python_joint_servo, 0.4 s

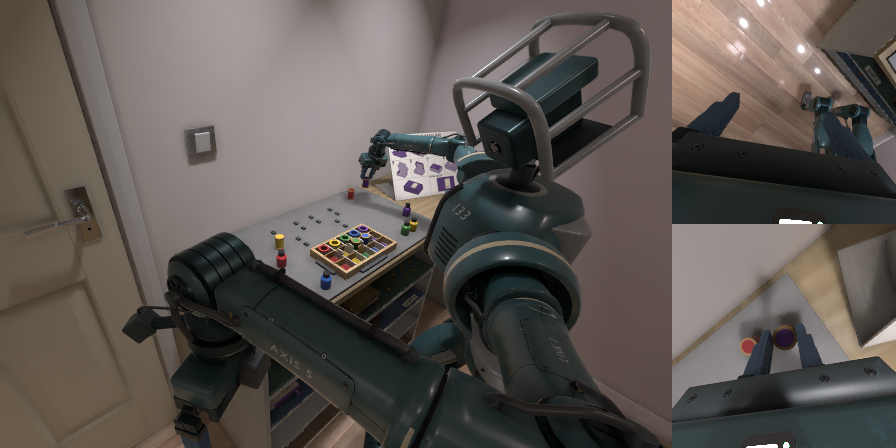R joints 94 87 -99 74 -104 66 -136, 421 -696 112, 25 -33 -91, -80 -60 0, 30. L joints -8 108 17 103 109 -93 17, 375 450 246, 0 0 -100, 0 -100 0, 110. Torso joints 356. Base. Camera 221 643 650, 20 -84 -51, -96 -28 8
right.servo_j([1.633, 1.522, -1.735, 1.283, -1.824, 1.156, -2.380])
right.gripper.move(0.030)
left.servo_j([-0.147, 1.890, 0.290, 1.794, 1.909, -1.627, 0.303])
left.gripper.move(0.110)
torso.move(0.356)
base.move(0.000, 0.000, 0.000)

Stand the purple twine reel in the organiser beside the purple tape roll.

right.servo_j([1.611, 1.628, -1.686, 1.743, -1.974, 1.348, -1.919])
right.gripper.move(0.000)
